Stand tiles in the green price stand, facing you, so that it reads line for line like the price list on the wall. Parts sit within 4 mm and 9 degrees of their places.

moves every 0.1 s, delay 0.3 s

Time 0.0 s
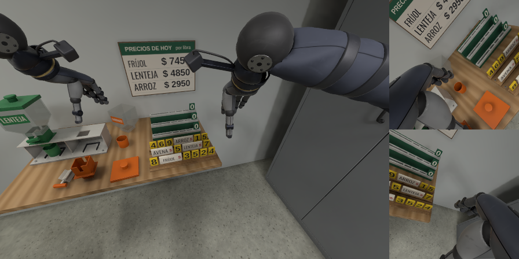C537 R523556335500600500509500600096t515488623i521606624m504606625r487607622l472604602e597527292 L422554347500600500492500400096t515512623i521394624m504394625r487393622l472396602e376517255 E505536

hold
B501500503
B503500513
B506500526
L498501500 B510500539
R497500501 B513501549
B515501559
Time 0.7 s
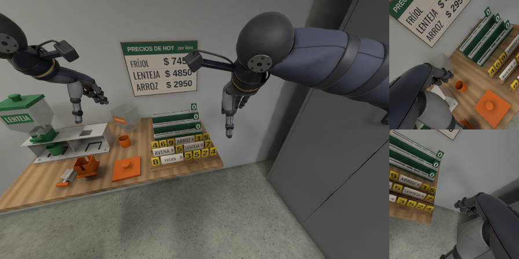C537 R522556335500600500509500600096t515488623i521606624m504606625r487607622l472604602e597527293 L422554347500600500492500400096t515512623i521394624m504394625r487393622l472396602e375517256 E505536

L499500500 B517501567
B519501572
B520501576
L499500500 B520502578
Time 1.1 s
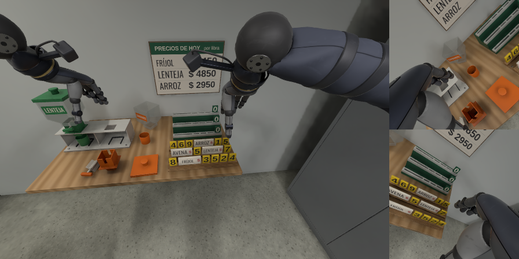C537 R522556335500600500509500600096t515488623i521606624m504606625r487607622l472604602e597527292 L421554346500600500492500400096t515512623i521394624m504394625r487393622l472396602e375518255 E505536

R499500500 B519502578
B519502574
B518501568
B516501562
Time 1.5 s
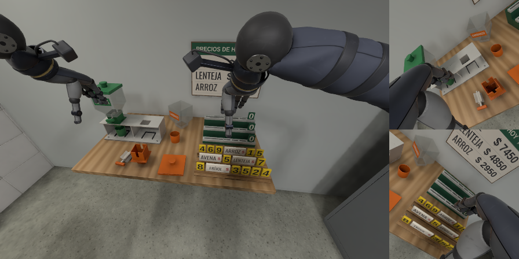C537 R522556335500600500509500600096t515488623i521606624m504606625r487607622l472604602e599527289 L421554346500600500492500400096t515512623i521394624m504394625r487393622l472396602e376518257 E505536

R502500500 B513501554
B511501544
L501499499 B508501531
R501500499 B505500518
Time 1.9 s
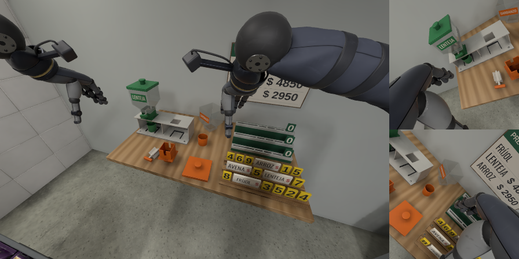C537 R522556335500600500509500600096t515488623i521606624m504606625r487607622l472604602e597527292 L421554346500600500492500400096t515512623i521394624m504394625r487393622l472396602e375518255 E505536

R502500499 L502500500
R503500499 L503499500
hold
hold
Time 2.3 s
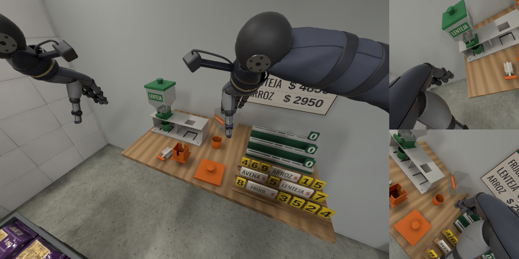C537 R522556335500600500509500600096t515488623i521606624m504606625r487607622l472604602e597527292 L421554346500600500492500400096t515512623i521394624m504394625r487393622l472396602e376518255 E505536

hold
hold
E488502
E462505
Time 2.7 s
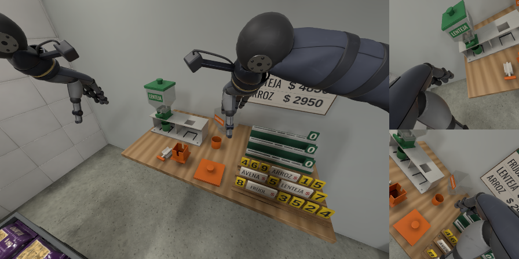C537 R523556335500600500509500600096t515488623i521606624m504606625r487607622l472604602e598527292 L422554347500600500492500400096t515512623i521394624m504394625r487393622l472396602e376517255 E505536

E428510
E400513
E388515
E397514
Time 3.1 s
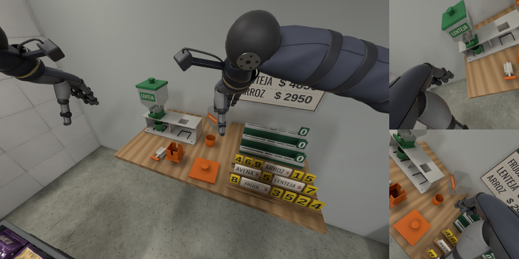C538 R509556337500600500496500600096t515488623i521606624m504606625r487607622l472604602e588527304 L407554336500600500504500400096t515512623i521394624m504394625r487393622l472396602e373517240 E498537

E424510
hold
hold
hold
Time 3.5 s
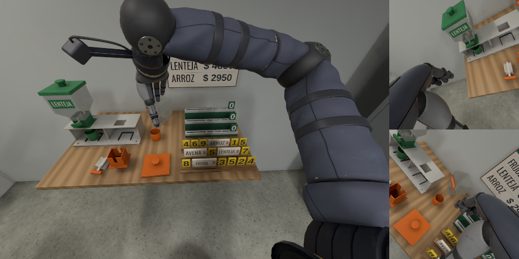C541 R462555331500600500454500589096t515488623i521606624m504606625r487607622l472604602e548525335 L370552287500600500546500411096t515512623i521394624m504394625r487393622l472396602e380516185 E473540

hold
hold
hold
hold
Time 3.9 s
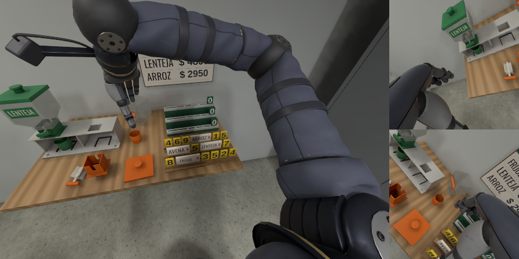C542 R455555328500600500448500586096t515488623i521606624m504606625r487607622l472604602e541525338 L367552278500600500552500414096t515512623i521394624m504394625r487393622l472396602e383515177 E469541

hold
Ri501500500r500492501l500499501
Ri502500500m501500500r500462496l502480507
Rm502500500r502438470l505448498
Ri502500500m502500500r503449450l507439471
Rr503477453l505462452
Rl502489465
Rr500500492l500501484
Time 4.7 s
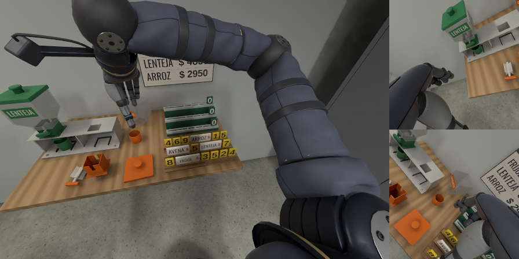C542 R455555328500600500448500586096t515488623i523605624m505606625r488550603l475562606e541525338 L367552278500600500552500414096t515512623i521394624m504394625r487393622l472396602e383515177 E469541

Rl501500497
R503502502500501500500t500508501i500489501m500492500l500500497
R508507507500503500500t500512501i500485501m500488500
R515513513500504500500t500513501i500487500m500488500
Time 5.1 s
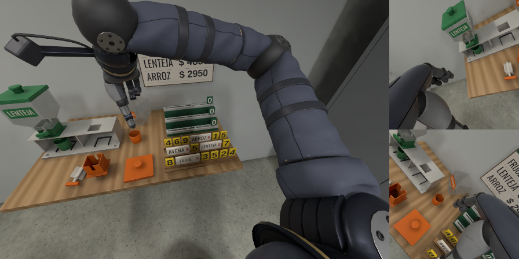C542 R455555328500600500448500586096t515488623i524605624m506606625r490540567l479539561e541525338 L367552278500600500552500414096t515512623i521394624m504394625r487393622l472396602e383515177 E469541

R521519518500504500500t500512500i500489500m500488500
R525522522500504500500t500513500i500488500m500488500
R527523523500504500500t500512500i500488500m500488500
R527524523500504500500t500512500i500488500m500488500
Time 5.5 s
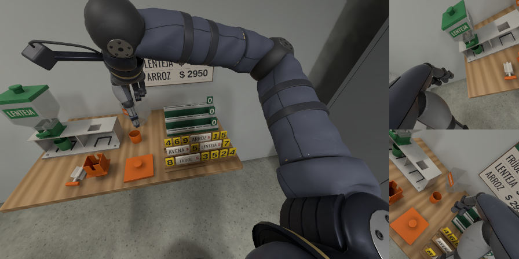C542 R459558332500600500452500588075t515501624i524589625m506593625r490540567l478539559e547529339 L367552278500600500552500414096t515512623i521394624m504394625r487393622l472396602e383515177 E469541

R526524523500504500500t500510500i500488500m500488500
R526524523500504500500t500509500i500495500m500488500
R527524523500504500500t500509500i500495500m500495500
R527523523500504500500t500503500m500495500
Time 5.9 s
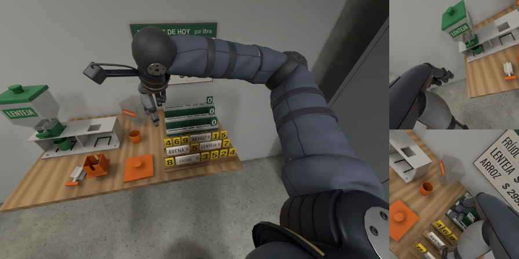C542 R470569342500600500457500590044t515517624i524573626m506577625r490540567l478539559e560537340 L367552278500600500552500414096t515512623i521394624m504394625r487393622l472396602e383515177 E469541

R527523523500504500500t500504500
R527523523500505500500t500506499i499496499m500496499r500500499
R526523523500504500500t500502500i500499500m500499500
R526524523500504500500
